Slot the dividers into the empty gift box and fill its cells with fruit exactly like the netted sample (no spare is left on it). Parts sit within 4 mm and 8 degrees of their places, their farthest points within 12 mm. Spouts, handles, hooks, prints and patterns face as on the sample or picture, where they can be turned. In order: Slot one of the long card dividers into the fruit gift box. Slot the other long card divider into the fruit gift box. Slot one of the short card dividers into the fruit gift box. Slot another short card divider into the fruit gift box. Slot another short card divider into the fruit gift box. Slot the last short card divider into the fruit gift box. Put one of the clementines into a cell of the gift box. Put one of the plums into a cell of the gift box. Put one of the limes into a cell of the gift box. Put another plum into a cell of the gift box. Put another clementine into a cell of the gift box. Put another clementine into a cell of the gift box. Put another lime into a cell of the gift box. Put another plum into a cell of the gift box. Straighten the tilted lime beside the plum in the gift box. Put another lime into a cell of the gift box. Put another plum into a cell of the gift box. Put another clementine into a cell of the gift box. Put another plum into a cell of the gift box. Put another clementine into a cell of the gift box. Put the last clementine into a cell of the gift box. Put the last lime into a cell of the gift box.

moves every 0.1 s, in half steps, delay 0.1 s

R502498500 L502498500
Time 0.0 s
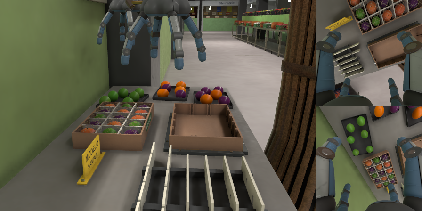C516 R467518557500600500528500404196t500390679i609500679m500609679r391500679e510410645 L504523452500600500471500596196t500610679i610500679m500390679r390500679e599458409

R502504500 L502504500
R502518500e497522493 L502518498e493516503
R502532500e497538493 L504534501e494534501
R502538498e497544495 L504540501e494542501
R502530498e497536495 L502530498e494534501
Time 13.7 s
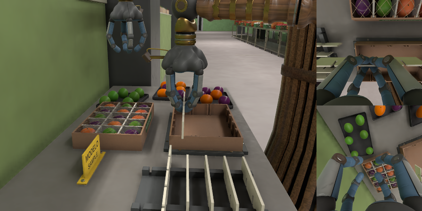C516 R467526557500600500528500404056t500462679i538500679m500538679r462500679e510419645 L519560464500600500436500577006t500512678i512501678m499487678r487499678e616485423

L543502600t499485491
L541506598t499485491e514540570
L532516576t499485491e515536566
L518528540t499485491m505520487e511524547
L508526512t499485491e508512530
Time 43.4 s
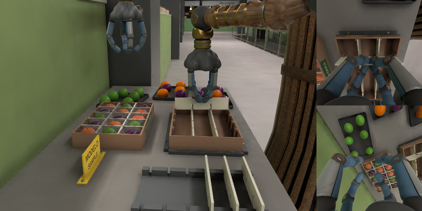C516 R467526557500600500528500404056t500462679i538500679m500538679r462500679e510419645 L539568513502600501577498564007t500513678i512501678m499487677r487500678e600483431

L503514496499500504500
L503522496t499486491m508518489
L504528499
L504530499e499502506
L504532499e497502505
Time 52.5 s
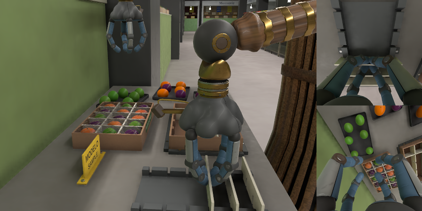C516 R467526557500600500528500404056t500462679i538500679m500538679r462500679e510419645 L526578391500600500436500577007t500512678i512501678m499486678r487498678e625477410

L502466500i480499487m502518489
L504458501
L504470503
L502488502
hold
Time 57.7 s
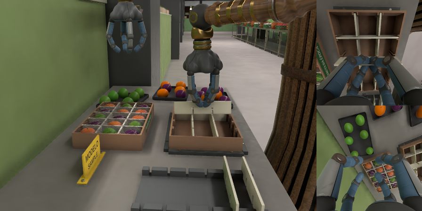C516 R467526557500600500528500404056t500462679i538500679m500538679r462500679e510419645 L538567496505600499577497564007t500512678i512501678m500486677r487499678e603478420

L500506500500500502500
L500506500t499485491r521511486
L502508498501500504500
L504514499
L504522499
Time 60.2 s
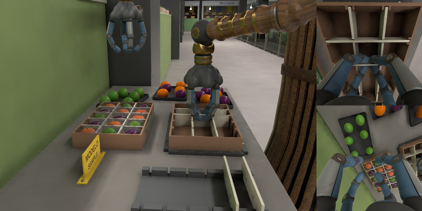C516 R467526557500600500528500404056t500462679i538500679m500538679r462500679e510419645 L538579496502600499577499564019t500519678i518501678m499481677r482499678e605480423

hold
L502498498r497501501
hold
L502496500
L500496500m500501500
L500494500
L500488498i501500500r501500500
L502482498m501499501r501500500
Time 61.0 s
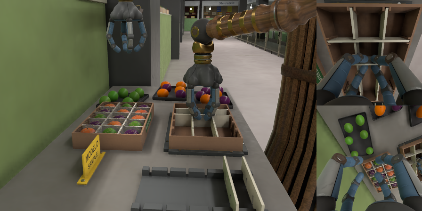C516 R467526557500600500528500404056t500462679i538500679m500538679r462500679e510419645 L537578496502600499577499564018t500519678i518501678m499482677r479500679e604480423

L502478498t500501500i502499501
L502472498
L502466498
L502464492500496500500r499500500e495490487
L505462466500486500500m500499500e511488476
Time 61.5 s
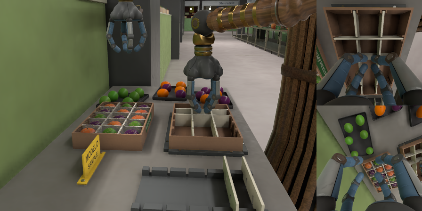C516 R467526557500600500528500404056t500462679i538500679m500538679r462500679e510419645 L537570496502600499577499564020t500520679i520500679m500481678r480500679e605479421

L506466438500474500500t500501500i501500500m500498500e533490468
L506478420500466500500e546492466
L507492414500464500500e551496471
L508498412500464500500e552496476
L508498412498464500500t500501500i501500500r499500500e549496479
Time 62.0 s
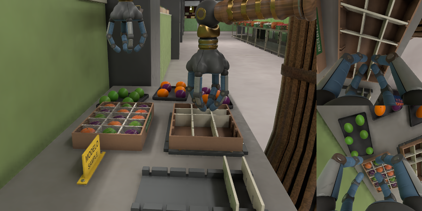C516 R467526557500600500528500404056t500462679i538500679m500538679r462500679e510419645 L538565478502600500556499583023t500521679i521500679m500479678r479500679e615477413

L508498412498464500500e547496481
L505500413498464500500e544498484
L505498413498462502500e543498488
L508498412498462502500t500501500i501500500m500498500r499500500e541498490
L508498412500464500500e536498491
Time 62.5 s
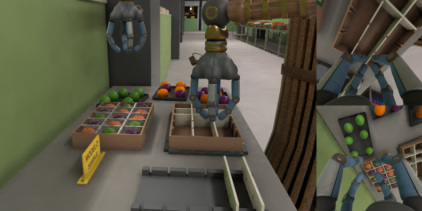C516 R467526557500600500528500404056t500462679i538500679m500538679r462500679e510419645 L540564454501600500524500597024t500522679i522500679m500479678r479500679e629476407

L507498414500464500500r499500500e532498494
L505498413498464502500e529500498
L507500414498464502500i501500500r499500500e527500499
L507498414500464500500r499500500e523500498
L507496414500462500500e516500499
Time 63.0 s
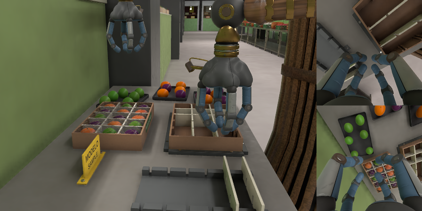C516 R467526557500600500528500404056t500462679i538500679m500538679r462500679e510419645 L541564430501600500490500600026t500523679i523500679m500477678r477500679e640475406

L505498413498462502500e514500501
L507498414498464502500t500501500i501500500m500499500r499500500e510500500
L507498416498464502500e506500499
L507498416498464502500
L506498418500464500500
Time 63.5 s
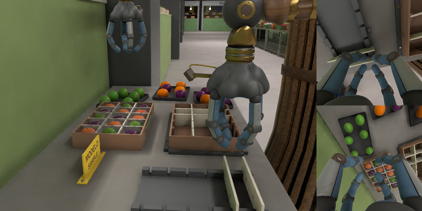C516 R467526557500600500528500404056t500462679i538500679m500538679r462500679e510419645 L543564406500600500456500590028t500524679i524500679m500476678r476500679e646475406

L506498422500466500500t500501500i501500500m500499500r499500500e493496496
L504498440498476502500e491494494
L504496462498484502500e493496495
L503498486
L503498496
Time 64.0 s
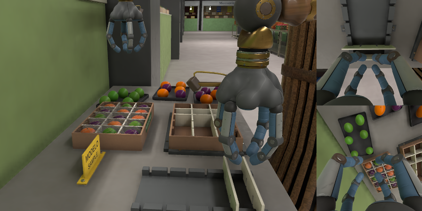C516 R467526556500600500528500404056t500462679i538500679m500538679r462500679e510419645 L544564389500600500436500577030t500525679i525500679m500475678r476500679e646475405

hold
hold
hold
hold
L501498504
hold
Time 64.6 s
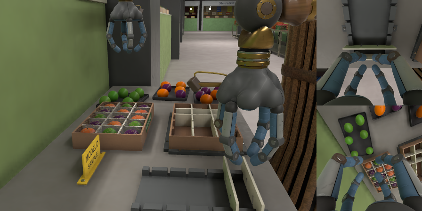C516 R467526556500600500528500404056t500462679i538500679m500538679r462500679e510419645 L544564389500600500436500577030t500525679i525500679m500475678r476500679e646475405

hold
hold
L495506503
L487516504
L475528505
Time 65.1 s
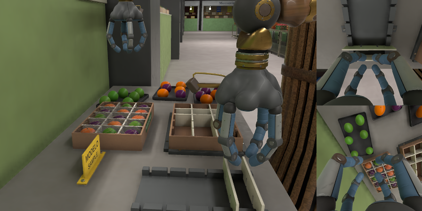C516 R467526557500600500528500404056t500462679i538500679m500538679r462500679e510419645 L543565390500600500436500577030t500525679i525500679m500475678r475500679e645475405

L468538506
L478540506
L491536502t500498500i497500500m500502500r502500500
L500528502t500496500i495500500m500504500r505500500e485502503
L504518503t500496500i495500500
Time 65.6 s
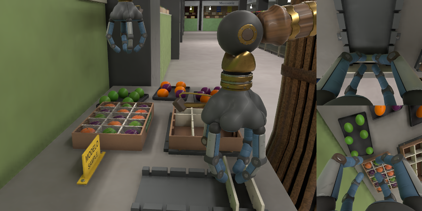C516 R467526556500600500528500404056t500462679i538500679m500538679r462500679e510419645 L537575390500600500436500577028t500524679i524500679m500476678r476500679e637477408

L504508501t500496500i495500500m500504500r505500500
Lt500496500i495500500m500504500r505500500
L502500500t500496500i495500500m500504500r505500500
Lt500496500i494500500m500505500r505500500
L502500500t500496500i494500500m500505500r505500500
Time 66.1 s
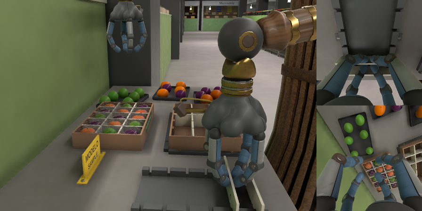C516 R467526557500600500528500404056t500462679i538500679m500538679r462500679e510419645 L537578390500600500436500577016t500517679i516500679m500482679r483500679e636477408

Lt500495500i499500499m500505500r501500499
Lt500498499i494500497m500504498r505500497
Lt500493495i486499492m500512493r514501492
Lt500488492i479499487m501519487r521501487
L502496502t500486491i478499486m501520487r522501486
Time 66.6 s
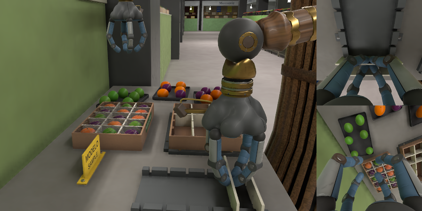C516 R467526557500600500528500404056t500462679i538500679m500538679r462500679e510419645 L537578390500600500436500577009t500514678i513501679m499486678r486499678e636477408

L502490502t500487492i479498487
L502480500
L502466500t500488493r520502488
L502458502m502518489
L502470502
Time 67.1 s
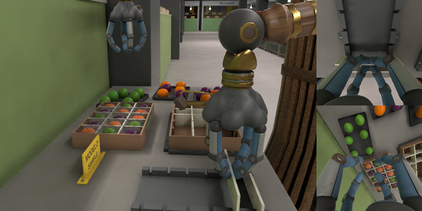C516 R467526557500600500528500404056t500462679i538500679m500538679r462500679e510419645 L537573390500600500436500577007t500513677i512501678m499487677r487499678e638477407

hold
hold
Lr520503488
L502494502
L502482502e494490491
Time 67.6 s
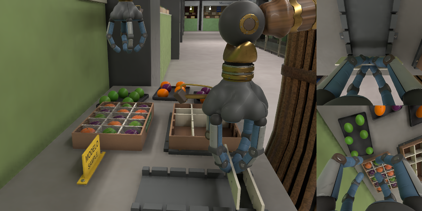C516 R467526556500600500528500404056t500462679i538500679m500538679r462500679e510419645 L537570390500600500436500577007t500513677i512501678m499487677r487499678e638476407

L502466502i480497487m503518488r520504487e496486487
L503452515500506500500e501486486
L502448531500516500500
L502466553500526500500
L500488571500534498500
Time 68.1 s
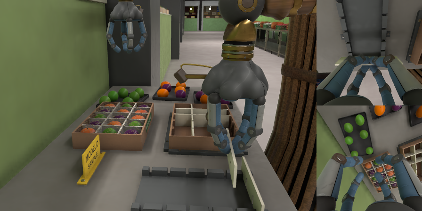C516 R467526556500600500528500404056t500462679i538500679m500538679r462500679e510419645 L537560395499600499443500582007t500513677i512501678m499487677r487499678e641474404

L500500580500538498500e488498498
L501500578500540500500i480496488m504518489r520505488e489494494
L503498576502540500500e487494495
L503498578502538498500e482496496
L501498578500538500500e478498498
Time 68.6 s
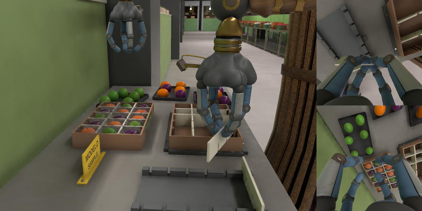C516 R467526557500600500528500404056t500462679i538500679m500538679r462500679e510419645 L537560415500600500476500597007t500513678i512501678m499487677r487499678e640473404

L501500578500538500500e476498499
L501498578502538500500e472496498
L501498578502538500500e468496498
L501498576500538500500e465496499
L501498576500538500500e463496503
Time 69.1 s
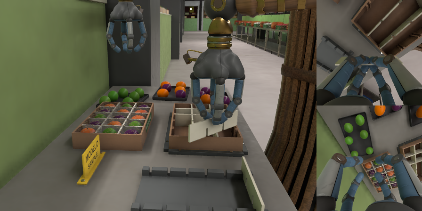C516 R467526557500600500528500404056t500462679i538500679m500538679r462500679e510419645 L536560437500600500512501599007t500513678i512501678m499487677r487499678e635472403

L503500576502540498500t499487492i480495487r520506488e458496504
L503500578502540498500e456498505
L501498578500538500500e454498507
L501498578500538500500e453498509
L501498578502538500500e451498511
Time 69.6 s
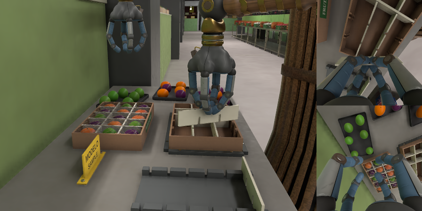C516 R467526557500600500528500404056t500462679i538500679m500538679r462500679e510419645 L536560458500600499547501588007t500513678i512501678m499487677r487499678e625471403

L503500576502538500500t499487492m505518489e450498514
L503502574502538500500e448498516
L502504570502534500500
L500516549500524500500
L501526525500514500500t499487492i480494487r520507487
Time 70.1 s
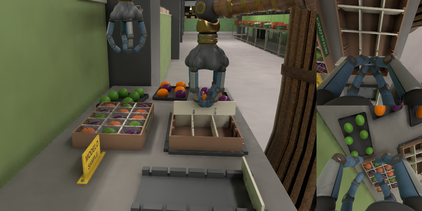C516 R467526557500600500528500404056t500462679i538500679m500538679r462500679e510419645 L536561477500600500574500567007t500513677i512501678m499487677r487499678e612471407

L502520509
hold
hold
hold
hold
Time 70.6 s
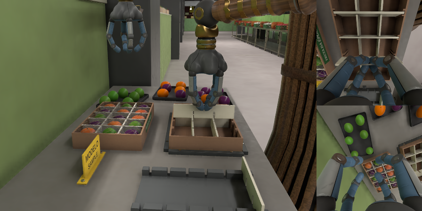C516 R467526557500600500528500404056t500462679i538500679m500538679r462500679e510419645 L536564479500600500577500564007t500513677i512501678m499487677r487499678e610472409

hold
hold
L502500498t499487492m506518489r520508488
hold
L502498498
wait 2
L502502500498502498500t499487492i481493488r520508487
L502506500497504493500
L502508500
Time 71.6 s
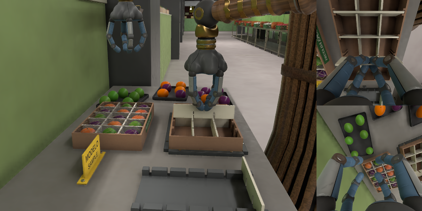C516 R467526557500600500528500404056t500462679i538500679m500538679r462500679e510419645 L536565479501600500577499564007t500513678i512501678m499487677r487499678e609472409

L502508500
L502508500
L500508500
L500506500500500502500
L500504500499500504500t499487492m507518489r520509487
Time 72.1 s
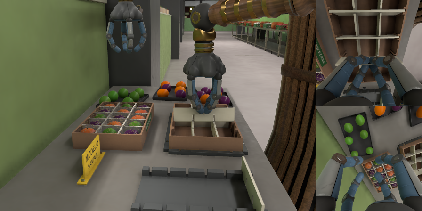C516 R467526557500600500528500404056t500462679i538500679m500538679r462500679e510419645 L536567479503600499578498563007t500513678i512501678m499487677r487499678e608473411

L502508500501500504500
L504514499
L504522499500500502500
L504528499
L502530498e494504509
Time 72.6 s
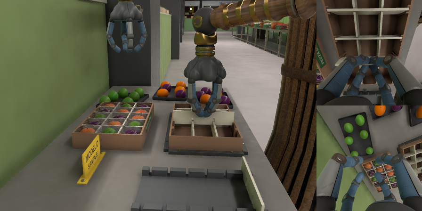C516 R467526557500600500528500404056t500462679i538500679m500538679r462500679e510419645 L536571479501600499578500563007t500513678i512501678m500487677r488500678e609474411

L502532498
L502526500
L502520500
L502510500
hold
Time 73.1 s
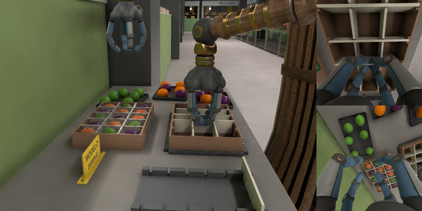C516 R467526557500600500528500404056t500462679i538500679m500538679r462500679e510419645 L536578479501600499578500563007t500513678i512501678m500487678r488500678e609475413

Lt499486492i481492488m508517489r520510487
Lt499486492
Lt499487492
L502502498t499487491
Lt499490494i485496492m504513492r515508491
Lt500496498i495498497m502505497r505503497
Lt500501500i501500500m500499500r499500500
